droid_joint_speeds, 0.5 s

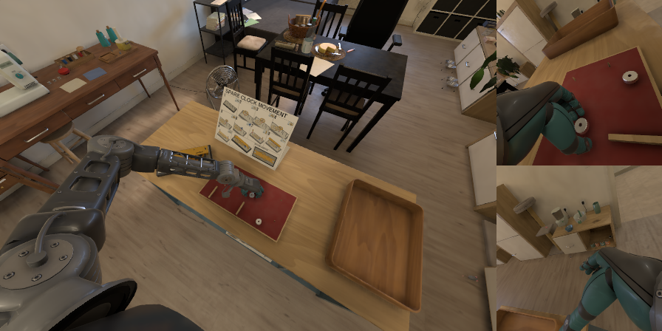R joints -56 10 68 144 54 -58 86, 255 -553 293, 78 25 -57, 9 -95 -29, 96, tips 15 -12 123, 21 106 124, 4 106 125, -13 107 122. L joints 56 58 -95 100 72 -24 -11, 466 203 23, 0 0 -100, -58 82 0, 40, tips 15 -19 125, 24 -75 126, 6 -74 126, -10 -40 66. Torso joints 417. Base. Head 36 59. Camera 215 40 786, 42 31 -85, 59 -81 0

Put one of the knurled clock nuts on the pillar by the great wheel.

[0.00, 0.00, 0.00, 0.00, 0.00, 0.00, 0.00, 0.00, 0.000, 0.000, 0.000, 0.000, 0.000, 0.000, 0.000, 0.000, 0.000, 0.000, 0.000, 0.000, 0.01, 0.00, -0.01, -0.01, 0.09, -0.01, -0.08, 0.71, 0.000, -0.012, 0.000, 0.000, 0.014, 0.000, 0.000, 0.014, 0.000, 0.000, 0.000, 0.000, 0.000, 0.000, 0.000, 0.000, 0.00, 0.00]
